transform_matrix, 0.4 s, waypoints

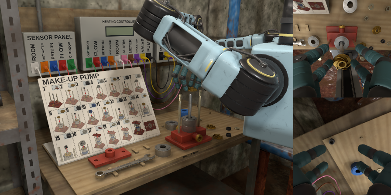R 518 -445 127, 1 0 -100, -81 59 -1, 53, tips 19 -35 117, 19 35 118, -19 35 118, -19 -35 118. L 395 -62 234, 0 0 -100, -24 -97 0, 49, tips 19 33 131, 19 -32 131, -19 -26 134, -19 26 134. Base. Camera -110 757 464, 63 -73 -28, -76 -65 0
right matrix: -0.590 -0.808 0.006 0.518 -0.808 0.590 0.000 -0.445 -0.004 -0.005 -1.000 0.127; gripper: 0.053; thumb: 0.019 -0.035 0.117; index: 0.019 0.035 0.118; middle: -0.019 0.035 0.118; ring: -0.019 -0.035 0.118
left matrix: 0.970 -0.242 -0.001 0.395 -0.242 -0.970 0.004 -0.062 -0.002 -0.004 -1.000 0.234; gripper: 0.049; thumb: 0.019 0.033 0.131; index: 0.019 -0.032 0.131; middle: -0.019 -0.026 0.134; ring: -0.019 0.026 0.134
base: 0.000 0.000 0.000

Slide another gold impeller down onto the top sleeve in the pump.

right matrix: -0.590 -0.808 0.006 0.518 -0.808 0.590 0.000 -0.444 -0.004 -0.005 -1.000 0.127; gripper: 0.054; thumb: 0.019 -0.035 0.118; middle: -0.019 0.036 0.117; ring: -0.019 -0.035 0.117
left matrix: 0.969 -0.247 0.000 0.395 -0.247 -0.969 0.000 -0.062 0.000 0.000 -1.000 0.231; middle: -0.019 -0.011 0.130; ring: -0.019 0.011 0.131
